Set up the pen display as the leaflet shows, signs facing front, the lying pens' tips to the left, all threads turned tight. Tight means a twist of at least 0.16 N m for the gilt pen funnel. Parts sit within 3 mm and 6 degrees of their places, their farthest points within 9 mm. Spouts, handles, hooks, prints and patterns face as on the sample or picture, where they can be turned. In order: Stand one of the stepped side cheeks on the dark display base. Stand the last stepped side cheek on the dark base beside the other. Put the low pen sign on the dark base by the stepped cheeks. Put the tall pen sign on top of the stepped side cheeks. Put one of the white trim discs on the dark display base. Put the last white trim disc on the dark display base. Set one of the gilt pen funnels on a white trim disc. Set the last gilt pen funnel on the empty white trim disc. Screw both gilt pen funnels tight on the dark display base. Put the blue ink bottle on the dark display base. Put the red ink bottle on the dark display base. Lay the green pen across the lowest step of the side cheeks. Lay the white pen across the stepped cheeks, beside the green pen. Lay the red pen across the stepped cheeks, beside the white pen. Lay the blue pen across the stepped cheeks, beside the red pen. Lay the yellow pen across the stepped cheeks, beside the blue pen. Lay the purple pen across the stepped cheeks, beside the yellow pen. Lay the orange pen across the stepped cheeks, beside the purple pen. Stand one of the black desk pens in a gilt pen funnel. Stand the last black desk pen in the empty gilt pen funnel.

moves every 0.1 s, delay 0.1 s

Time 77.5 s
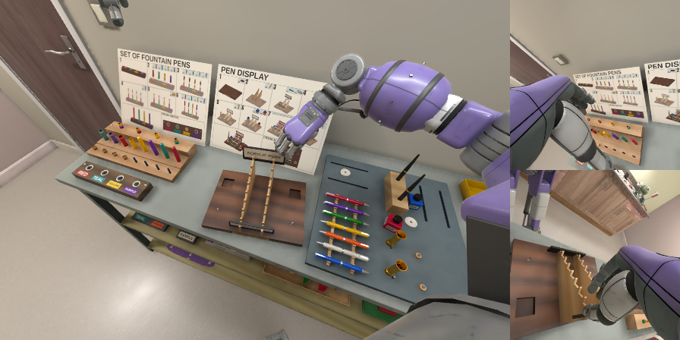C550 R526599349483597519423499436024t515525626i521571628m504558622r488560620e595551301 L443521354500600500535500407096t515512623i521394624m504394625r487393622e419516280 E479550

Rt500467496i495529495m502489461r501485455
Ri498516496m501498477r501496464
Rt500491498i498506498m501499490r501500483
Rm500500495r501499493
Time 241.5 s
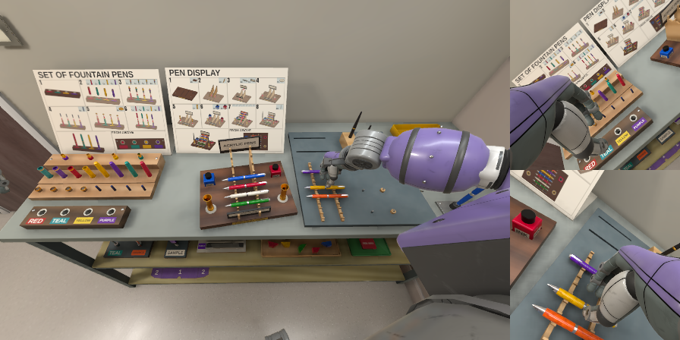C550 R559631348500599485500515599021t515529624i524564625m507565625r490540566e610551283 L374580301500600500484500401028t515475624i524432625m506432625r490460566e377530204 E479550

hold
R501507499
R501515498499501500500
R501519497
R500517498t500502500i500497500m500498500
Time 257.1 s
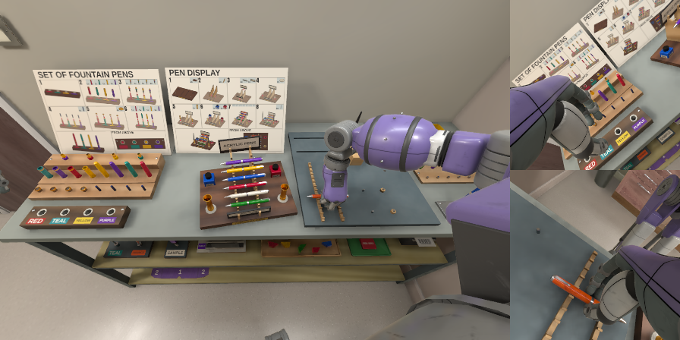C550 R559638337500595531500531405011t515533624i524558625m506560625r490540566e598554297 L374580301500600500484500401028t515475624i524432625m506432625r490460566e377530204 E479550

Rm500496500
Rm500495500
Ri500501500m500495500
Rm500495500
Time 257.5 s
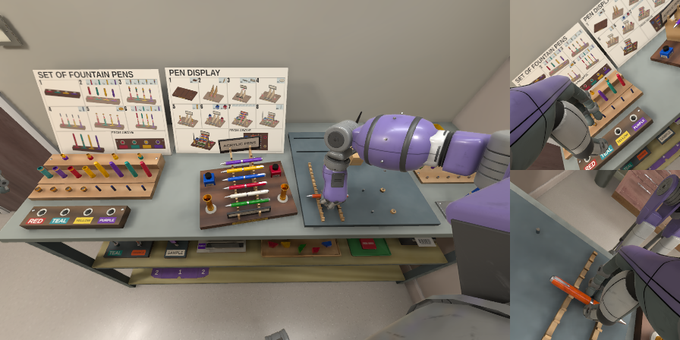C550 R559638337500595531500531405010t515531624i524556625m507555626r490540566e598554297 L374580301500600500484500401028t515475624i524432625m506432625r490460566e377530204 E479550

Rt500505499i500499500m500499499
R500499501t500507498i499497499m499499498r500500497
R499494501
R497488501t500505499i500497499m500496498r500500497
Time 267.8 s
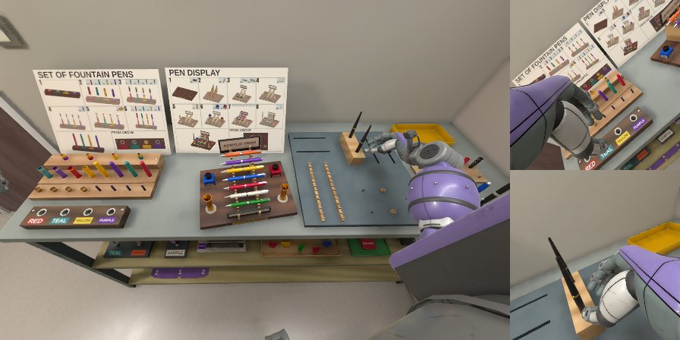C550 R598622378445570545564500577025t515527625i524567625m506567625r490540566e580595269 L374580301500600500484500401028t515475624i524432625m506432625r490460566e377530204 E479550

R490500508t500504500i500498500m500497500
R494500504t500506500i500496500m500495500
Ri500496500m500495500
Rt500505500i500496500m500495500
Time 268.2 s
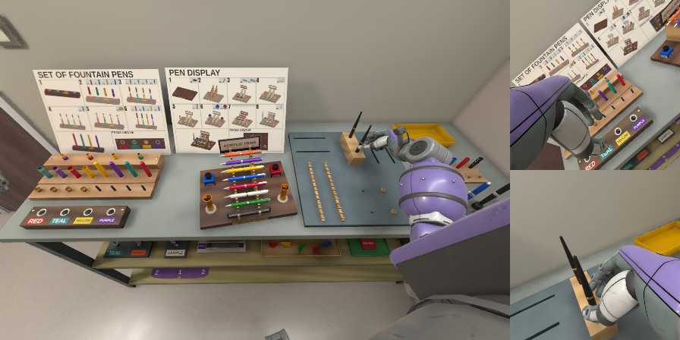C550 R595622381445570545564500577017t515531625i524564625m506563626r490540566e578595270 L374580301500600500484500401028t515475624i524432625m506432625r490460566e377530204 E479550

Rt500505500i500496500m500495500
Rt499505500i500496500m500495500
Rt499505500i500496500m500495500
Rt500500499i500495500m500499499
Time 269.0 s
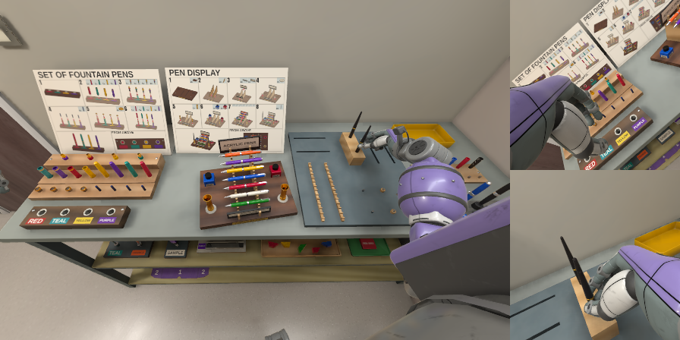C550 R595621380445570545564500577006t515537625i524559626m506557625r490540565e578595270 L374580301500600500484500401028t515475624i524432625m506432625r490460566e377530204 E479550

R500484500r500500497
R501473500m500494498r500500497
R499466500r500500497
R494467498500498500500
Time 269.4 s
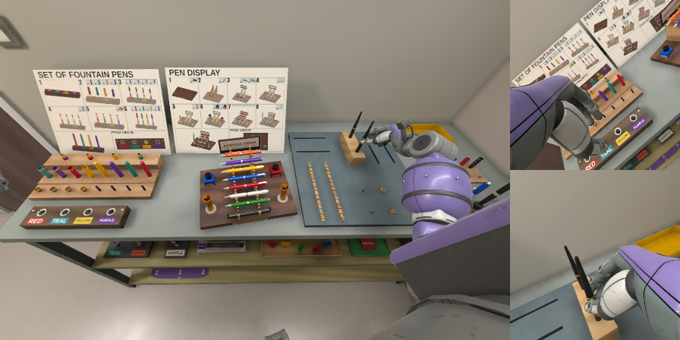C550 R595611381446571545564500577006t515537624i524559625m507557626r490540560e580594271 L374580301500600500484500401028t515475624i524432625m506432625r490460566e377530204 E479550

R485473494500494500500r500501497
R469480488500486500500
R454487483500480500500e501502493
R447493480500476500500r500501498e499503493
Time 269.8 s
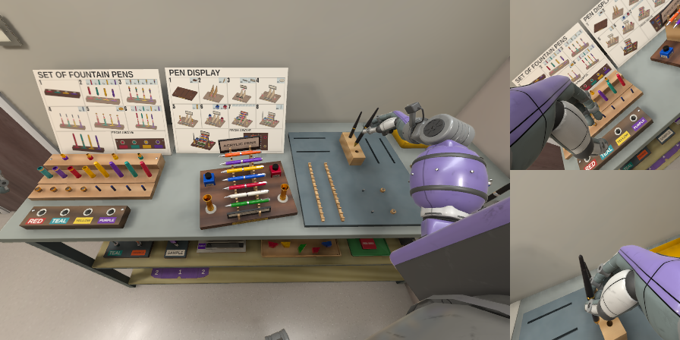C550 R585603377440571538553500585006t515537624i524559625m507557626r490541558e582594269 L374580301500600500484500401028t515475624i524432625m506432625r490460566e377530204 E479550

R443494479500475500500e499502495
R442495479499474500500e499501498
R441496479499474501500
R441496479500474501500
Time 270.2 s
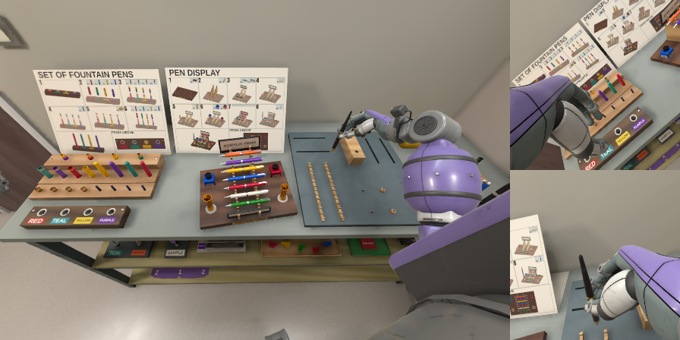C550 R561600367431571514520500598006t515537624i524559625m507557626r490542556e581594268 L374580301500600500484500401028t515475624i524432625m506432625r490460566e377530204 E479550

R440497478500474501500
R440497478500474501500
R440498479500474501500
R440498479500474500500
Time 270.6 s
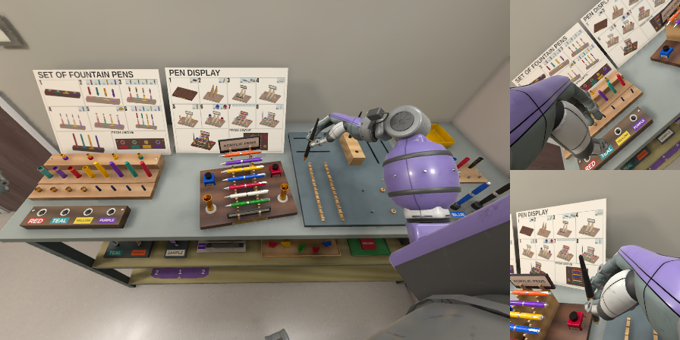C550 R536599357430571488483500599006t515537624i524559625m507557626r490542556e578594272 L374580301500600500484500401028t515475624i524432625m506432625r490460566e377530204 E479550

R439498479500474500500e481501519
R439499479500475501500
R439500479500475501500
R440499479500475500500
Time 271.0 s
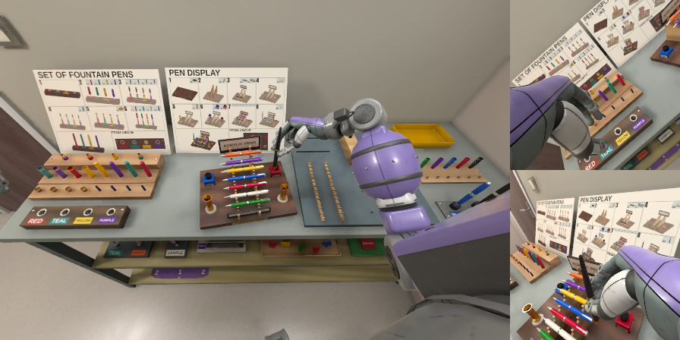C550 R510598347439571463448500586006t515537624i524559625m507557626r490542556e570594280 L374580301500600500484500401028t515475624i524432625m506432625r490460566e377530204 E479550

R440500479500475500500
R440501478500475500500
R439502478500475500500
R443503480500477500500e456493519
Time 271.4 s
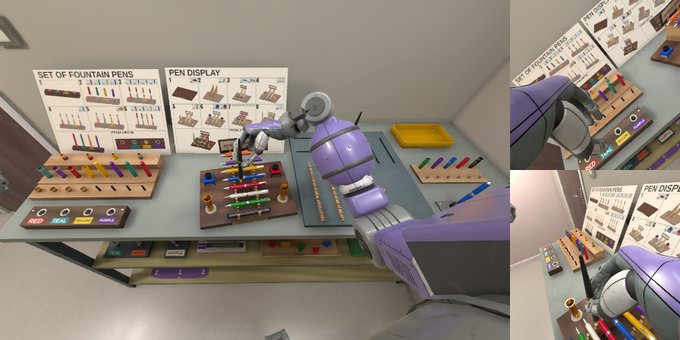C550 R485599337457571444421501561006t515537624i524559625m507557626r490542556e555592291 L374580301500600500484500401028t515475624i524432625m506432625r490460566e377530204 E479550

R449505481500480501500
R463506486500485501500
R477506491501491500500
R490504497501496500500
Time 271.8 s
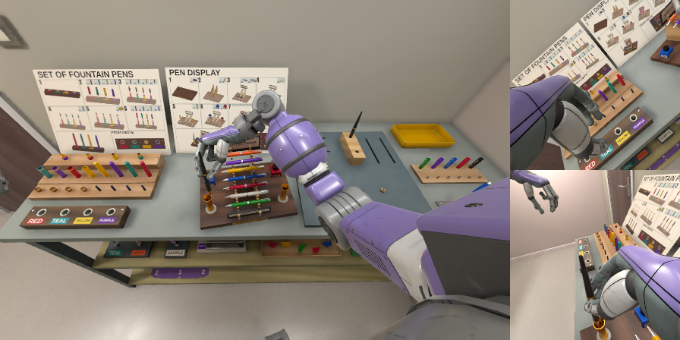C550 R467601330473570434407500537006t515537624i524559625m507557626r490542556e542589296 L375580301500600500484500401028t515475624i524432625m506432625r490460566e377530204 E479550

R497501499500499500500m499494497r499501500
hold
R501500500500501500500
hold
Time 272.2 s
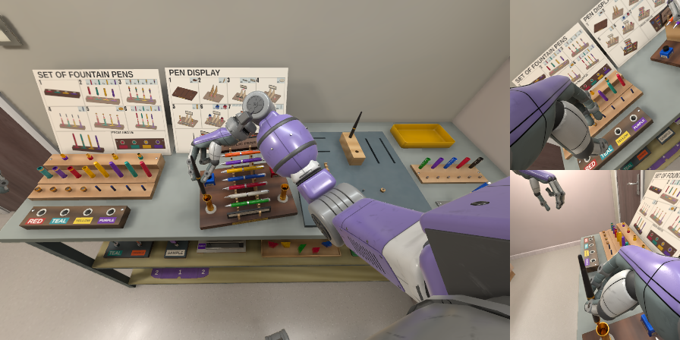C550 R466601329475571434407500536006t515537624i524559625m506557625r489543556e541588296 L374580301500600500484500401028t515475624i524432625m506432625r490460566e377530204 E479550

hold
R502505500502500502500
R504510500504500504500
R504513499504500503500
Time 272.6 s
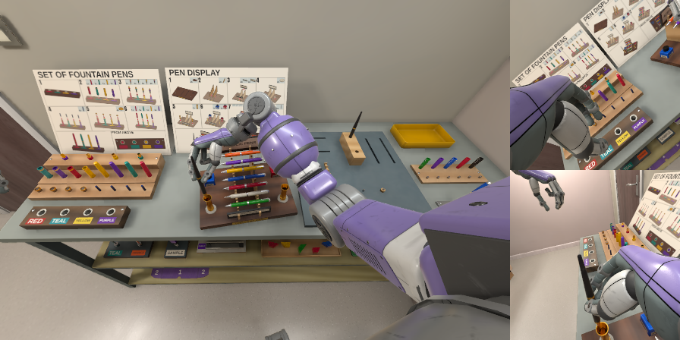C550 R466603329473571435407498536006t515537624i524559625m506557625r489543556e542590294 L374580301500600500484500401028t515475624i524432625m506432625r490460566e377530204 E479550

R502514499
R500515500
R499515500
R499513500
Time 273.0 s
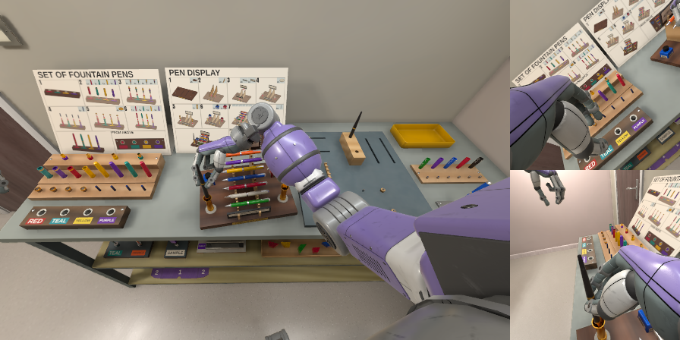C550 R467609329472573437407495536006t515537624i524559625m506557625r489543556e543591292 L374580301500600500484500401028t515475624i524432625m506432625r490460566e377530204 E479550

R500514500
R501513500
R500511500
R500506500
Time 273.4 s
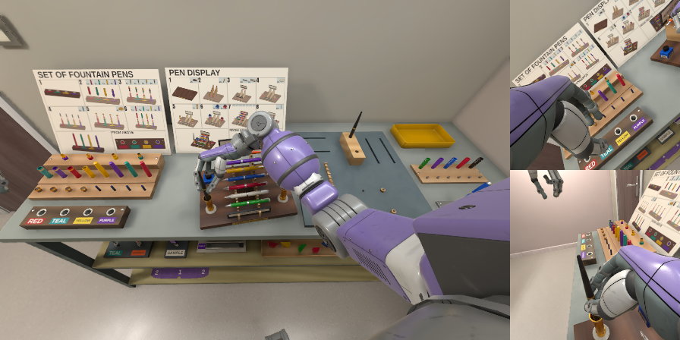C550 R467615329472573437407495536006t515537624i524559625m506557625r489543556e543592291 L374580301500600500484500401028t515475624i524432625m506432625r490460566e377530204 E479550

hold
hold
hold
Rt500504499i500498500m500497499
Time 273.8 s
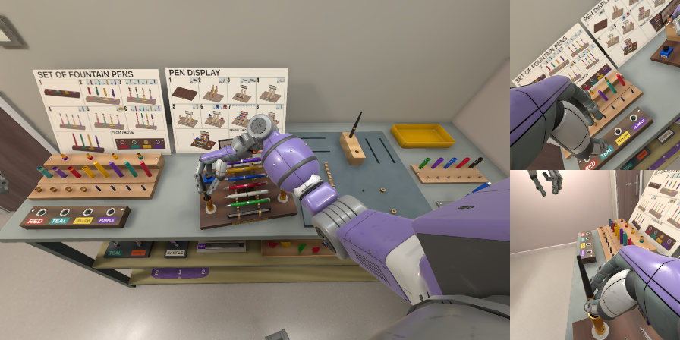C550 R467616329472573437407495536006t515537624i524559625m506557625r489543556e543592291 L374580301500600500484500401028t515475624i524432625m506432625r490460566e377530204 E479550

Rt501500500i500500501m500499500
Rt500499500i500501500m500501500
R500500500500500501500t500498500i500502499m500502500
Rt500498500i500502499m500503500
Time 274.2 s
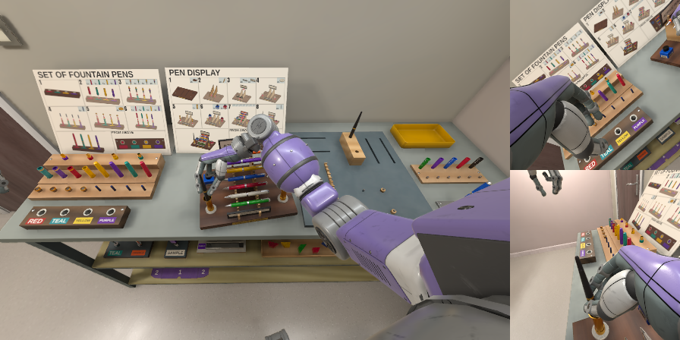C550 R467616329471573437407494536009t516535625i524560625m506558626r489543556e543592291 L374580301500600500484500401028t515475624i524432625m506432625r490460566e377530204 E479550

Rt500498500i500503500m500503500
Rt500494500i500505501m500506500r500499504
Ri500503501r500499505
Ri500501500r501499505
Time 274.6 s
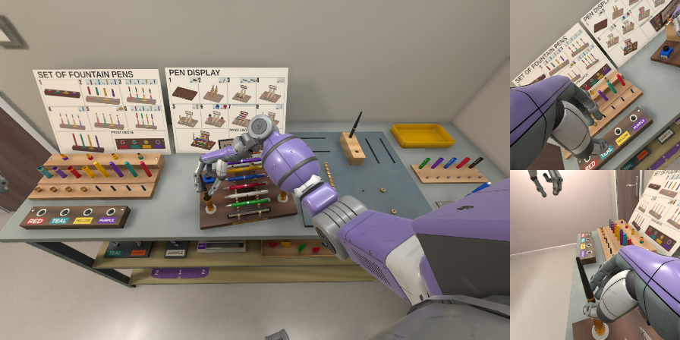C550 R467616329471572437407494536020t515529625i524565626m506564626r489542560e543592291 L374580301500600500484500401028t515475624i524432625m506432625r490460566e377530204 E479550

Rr501499505
Rr500499505
Rr500499504
R501500504
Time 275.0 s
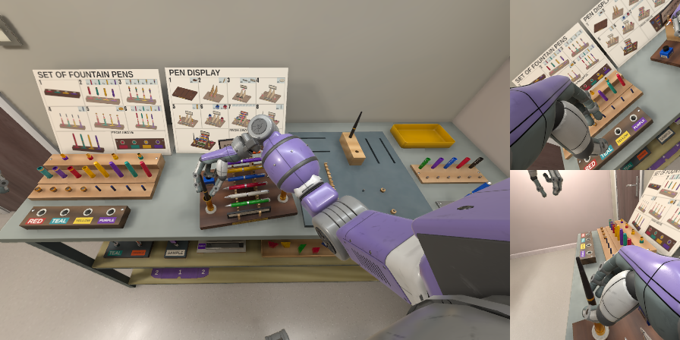C550 R467616329471572437407494536021t515529625i524564625m506565626r490541565e543592291 L374580301500600500484500401028t515475624i524432625m506432625r490460566e377530204 E479550

R504500510
R509498516502501500500
R512495520506504501500
R514493520511507503500t500497500i500504500m500504500
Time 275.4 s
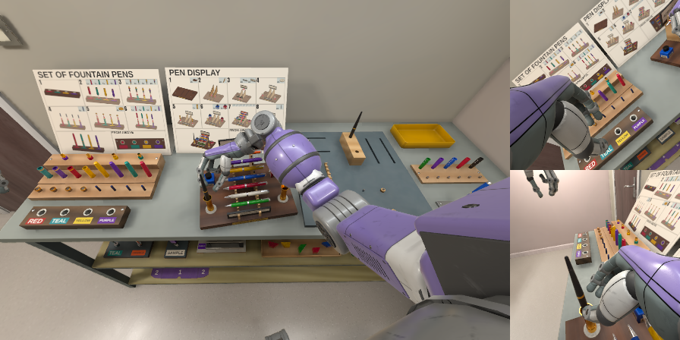C550 R471614336468576443408491539021t515529625i524564625m506565626r490540566e544590293 L374580301500600500484500401028t515475624i524432625m506432625r490460566e377530204 E479550

R516492517516511505500
R517492514519513505500
R517493513520514505500
R516495513520514505500
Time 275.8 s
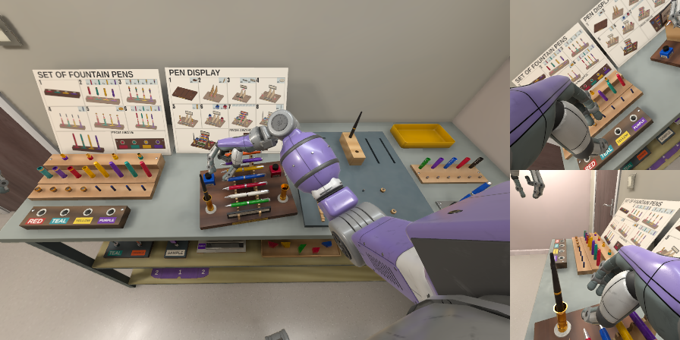C550 R476612343456584469417475549027t515526625i524568625m506568626r490540566e553595286 L374580301500600500484500401028t515475624i524432625m506432625r490460566e377530204 E479550

R516496513521514505500
R516497513521514504500
R516498513521514503500
R515499513521514503500
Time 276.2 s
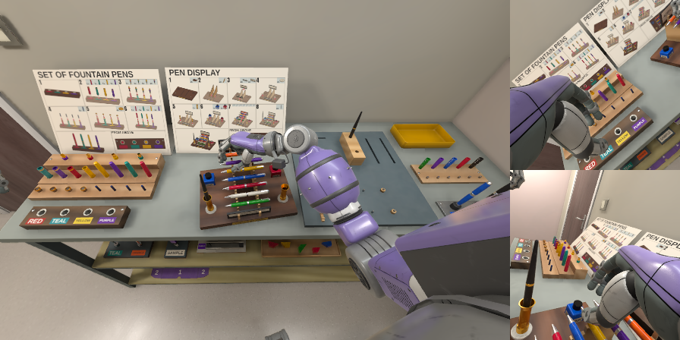C550 R483611350448586505429454554027t515526625i524568625m506568626r490540566e558600274 L374580301500600500484500401028t515475624i524432625m506432625r490460566e377530204 E479550

R515500513521514502500
R514501512519513502500e497509471
R511501510516511501500
R507502507511508500500
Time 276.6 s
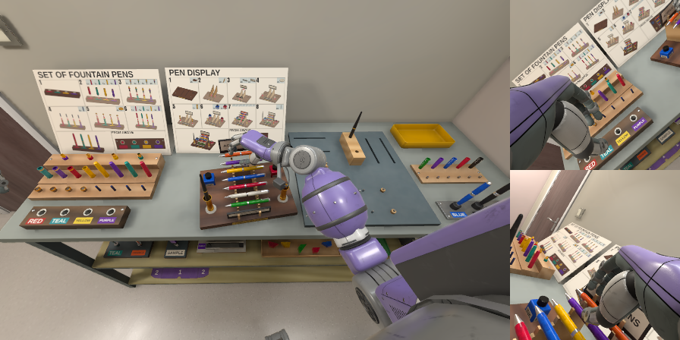C550 R489610356450578537441438551028t515526625i524568625m506568626r490540566e558604263 L374580301500600500484500401028t515475624i524432625m506432625r490460566e377530204 E479550

R503502503
hold
hold
R500503500
R499506500
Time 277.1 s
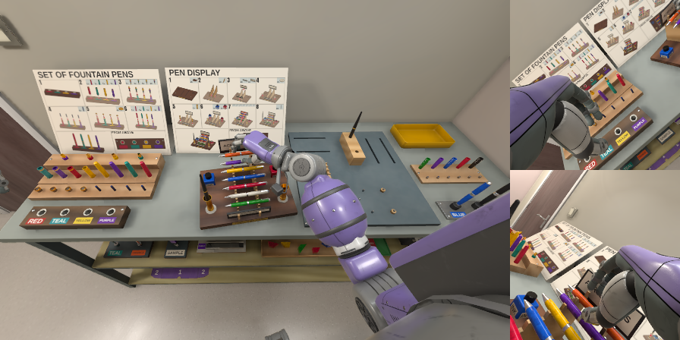C550 R490611357452577542442436551028t515526625i524568625m506568626r490540566e558604261 L374580301500600500484500401028t515475624i524432625m506432625r490460566e377530204 E479550

R499506500
R499504500
R500503499
R500503499
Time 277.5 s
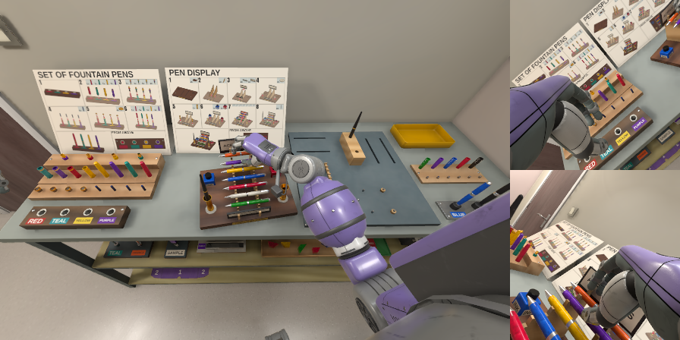C550 R490613357452577542442436551028t515526625i524568625m506568626r490540566e558604261 L374580301500600500484500401028t515475624i524432625m506432625r490460566e377530204 E479550

hold
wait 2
R500500500
R500501500
hold
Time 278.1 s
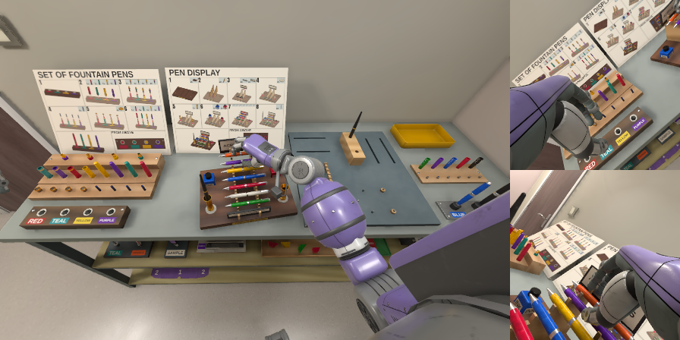C550 R490614357452577542442436551028t515526625i524568625m506568626r490540566e558604261 L374580301500600500484500401028t515475624i524432625m506432625r490460566e377530204 E479550

R500502500
hold
hold
hold
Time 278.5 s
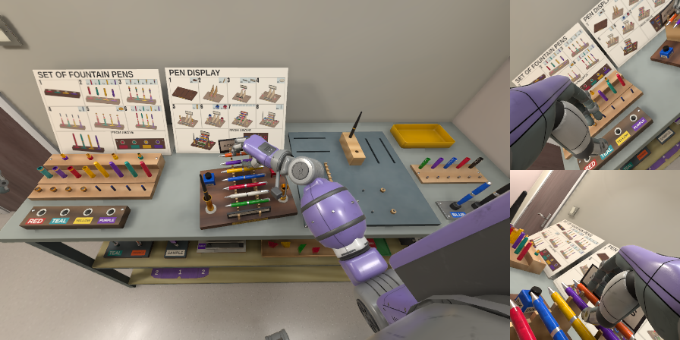C550 R490614357452577542442436551028t515526625i524568625m506568626r490540566e558604261 L374580301500600500484500401028t515475624i524432625m506432625r490460566e377530204 E479550

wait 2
R500500501
R500501501
hold
R500501500
R500501500t499499500
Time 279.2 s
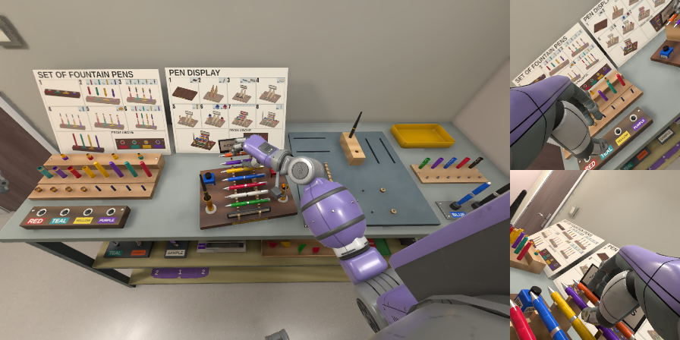C550 R490615357452577542442436551027t516526625i524568625m506568626r490540566e558604261 L374580301500600500484500401028t515475624i524432625m506432625r490460566e377530204 E479550

hold
Rt499499499
hold
hold
